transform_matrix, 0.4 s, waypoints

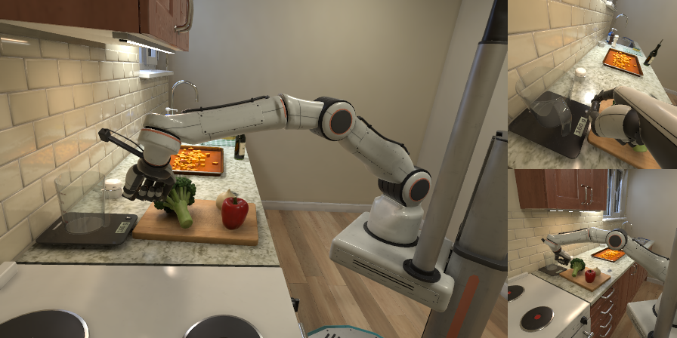R 599 600 90, 20 30 -93, 69 -72 -8, 0, tips 46 111 134, 41 156 172, 7 57 91, -14 53 84, -31 54 78. Camera -99 975 483, 58 -75 -32, -77 -63 9
matrix: 0.693 0.693 0.197 0.599 0.630 -0.716 0.302 0.600 0.350 -0.085 -0.933 0.090; gripper: 0.000; thumb: 0.046 0.111 0.134; index: 0.041 0.156 0.172; middle: 0.007 0.057 0.091; ring: -0.014 0.053 0.084; little: -0.031 0.054 0.078

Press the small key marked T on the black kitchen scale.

matrix: 0.674 0.733 0.089 0.599 0.688 -0.668 0.285 0.606 0.268 -0.131 -0.954 0.059; middle: 0.007 0.057 0.090
